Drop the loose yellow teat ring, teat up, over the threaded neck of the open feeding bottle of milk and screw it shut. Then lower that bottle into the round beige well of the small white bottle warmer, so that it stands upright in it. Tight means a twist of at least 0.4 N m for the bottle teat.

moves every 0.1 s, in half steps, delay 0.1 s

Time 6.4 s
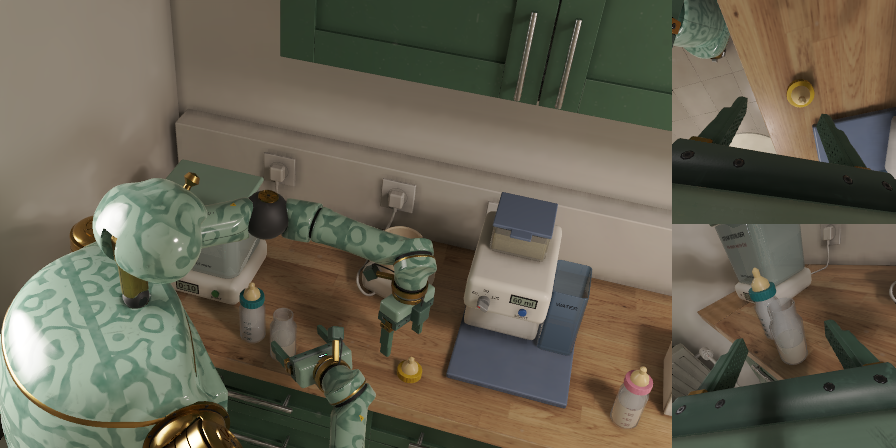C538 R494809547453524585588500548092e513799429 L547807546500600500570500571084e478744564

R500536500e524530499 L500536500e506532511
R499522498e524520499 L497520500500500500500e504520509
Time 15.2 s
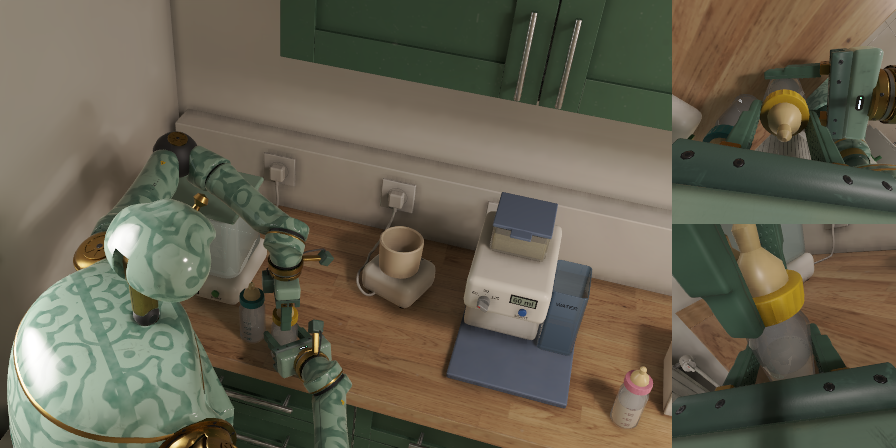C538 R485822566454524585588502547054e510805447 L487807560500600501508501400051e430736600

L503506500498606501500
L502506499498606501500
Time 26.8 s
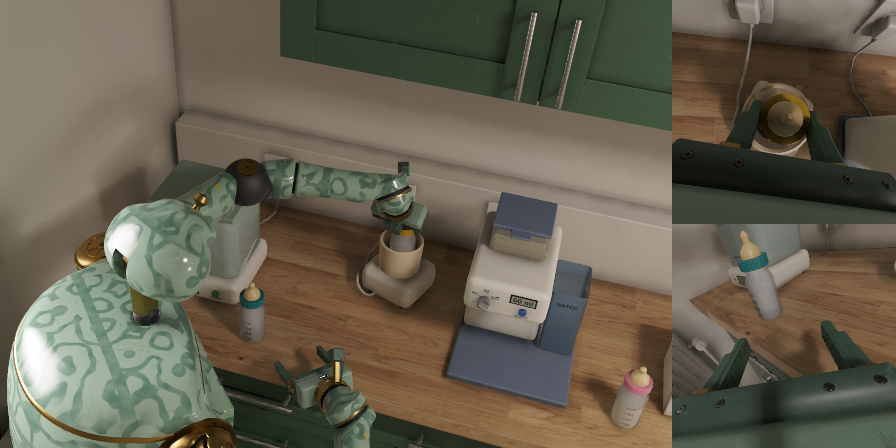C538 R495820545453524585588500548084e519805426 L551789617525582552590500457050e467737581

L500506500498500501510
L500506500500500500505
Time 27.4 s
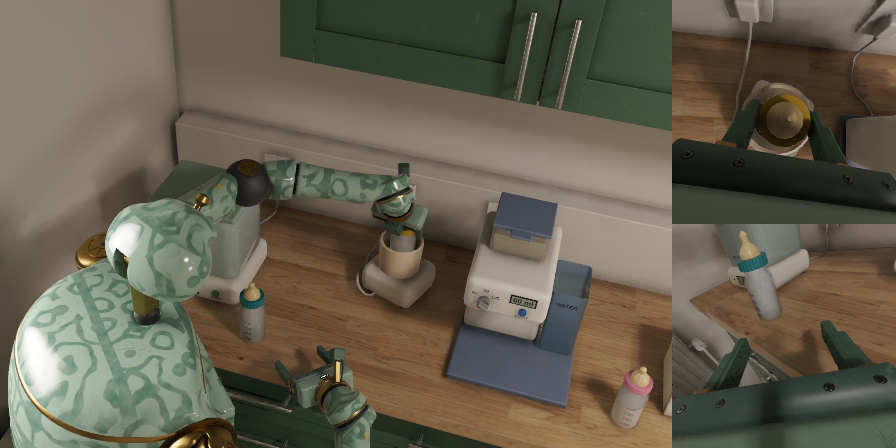C538 R496820546453524585588500548084e519805426 L552790617524582552590500457055e467738581

L489464478500500500512
L483446468
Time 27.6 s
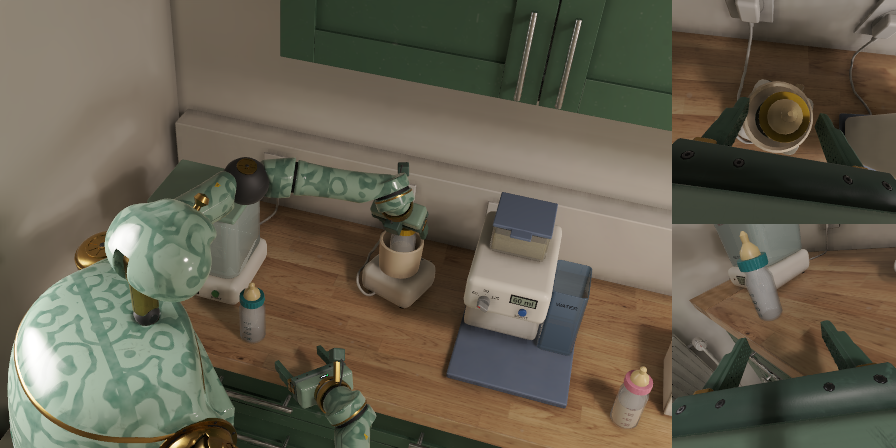C538 R496820546453524585588500548084e519805426 L551788616524582552590501457079e466736582

L480434460
L476428455
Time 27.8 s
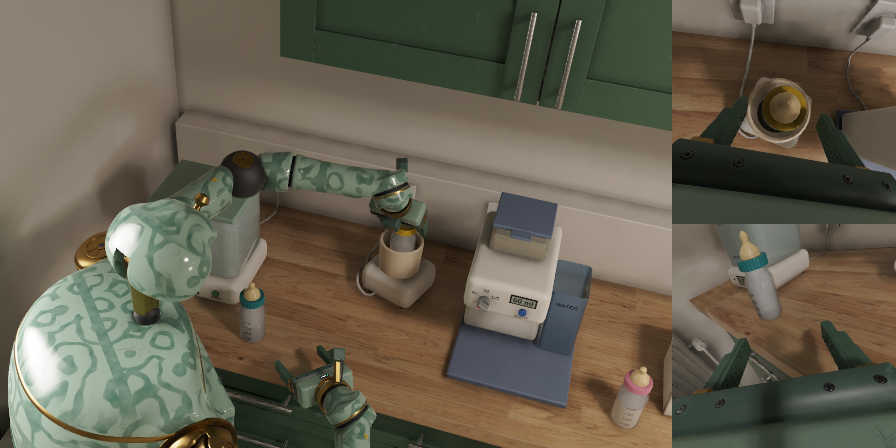C538 R496820546453524585588500548084e519805426 L549782612525582552590500457082e464732583

L480434460
L484450469
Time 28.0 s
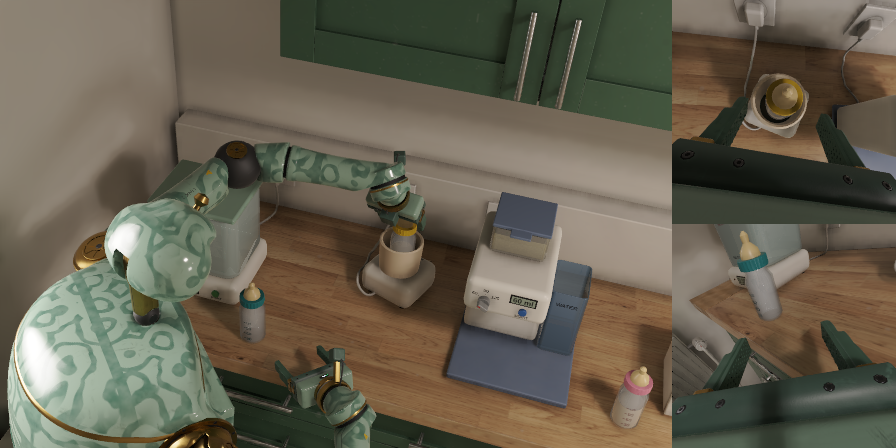C538 R496820546453524585588500548084e519805426 L547775608525582552590500457082e462727583

L491472482
L495488494
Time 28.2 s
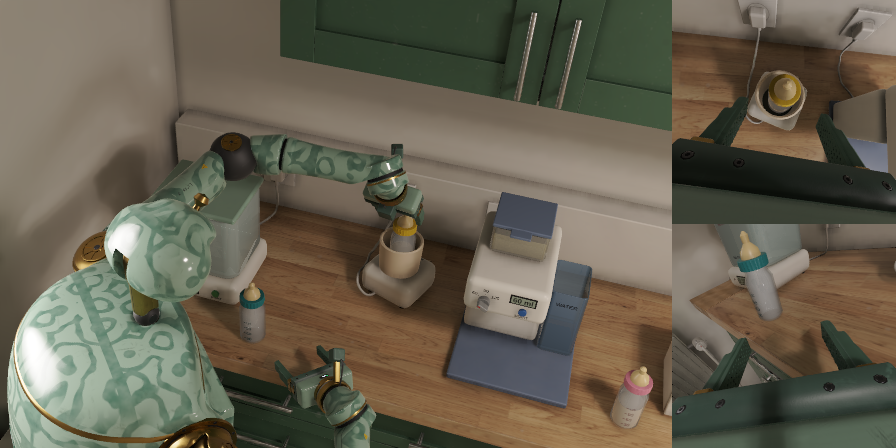C538 R496820546453524585588500548084e519805426 L545769604525582552590500457082e460723583

hold
hold
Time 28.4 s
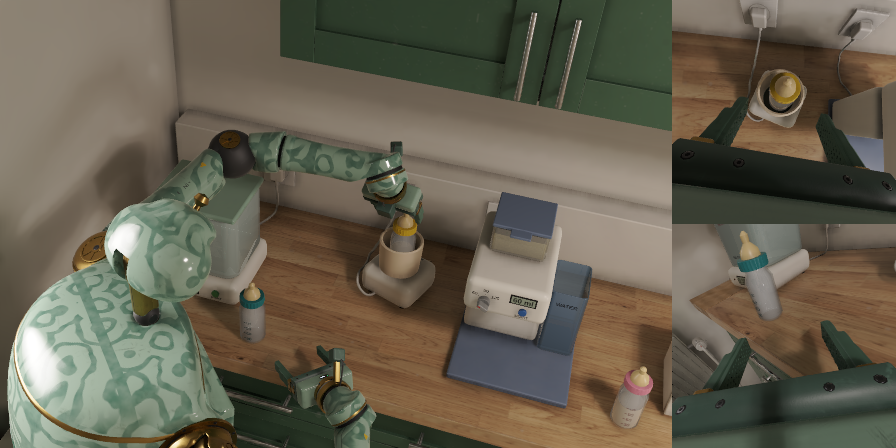C538 R496820546453524585588500548084e519805426 L545768603524582552590501457082e460722583

hold
hold
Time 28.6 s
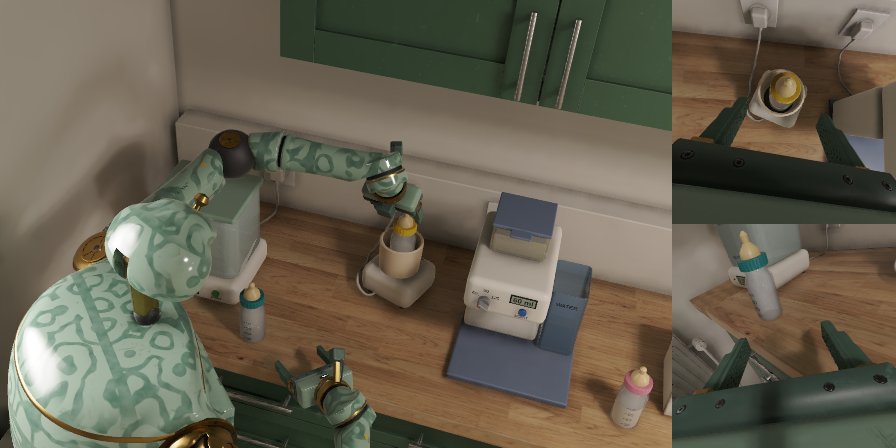C538 R496820546453524585588500548084e519805426 L545768604524582552590501457082e460722583

hold
hold
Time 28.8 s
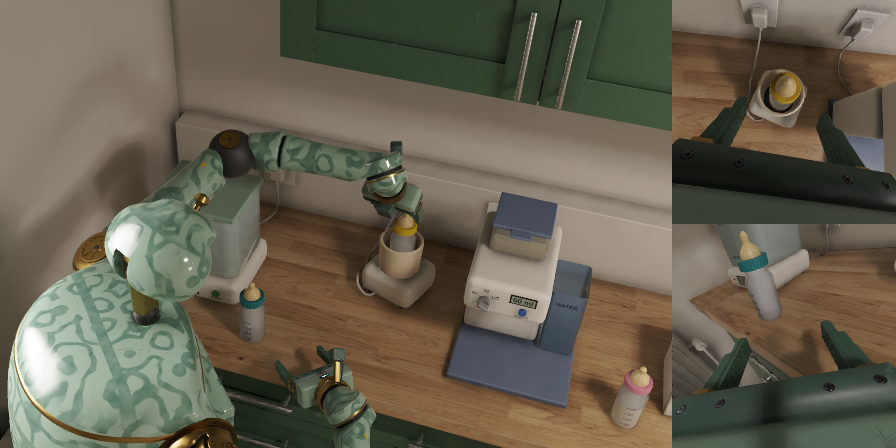C538 R496820546453524585588500548084e519805426 L545768603524582552590501457082e460722583

hold
hold
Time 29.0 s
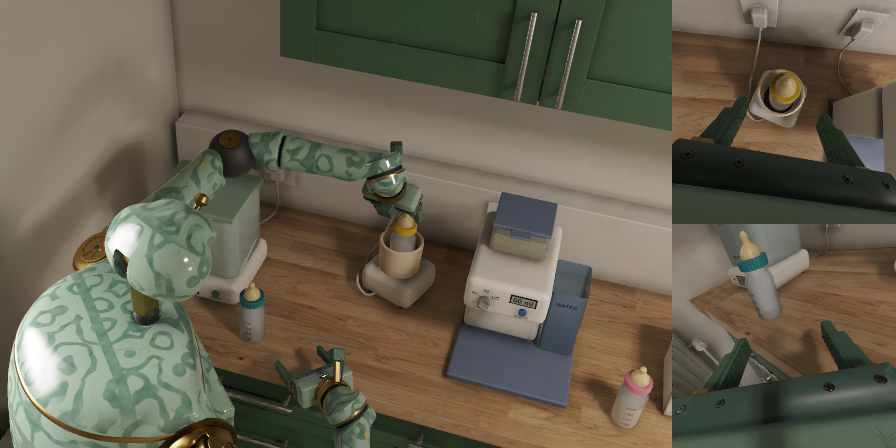C538 R496820546453524585588500548084e519805426 L545768604524582552590501457082e460722583

hold
hold
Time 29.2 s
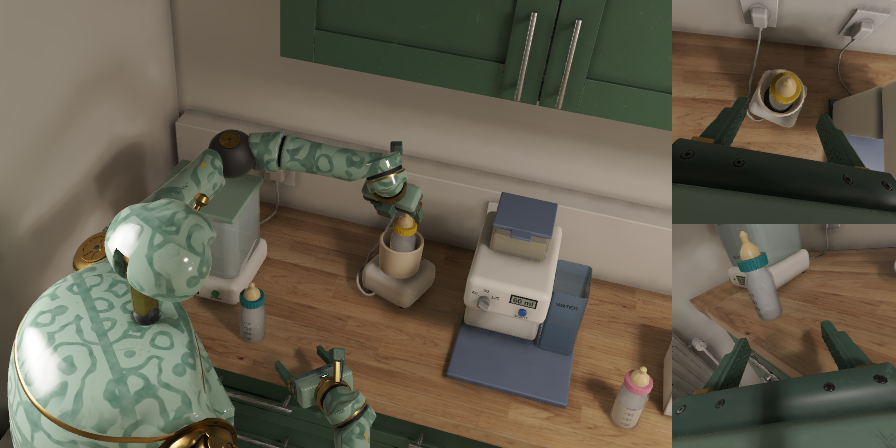C538 R496820546453524585588500548084e519805426 L545768604524582552590501457082e460722583

done
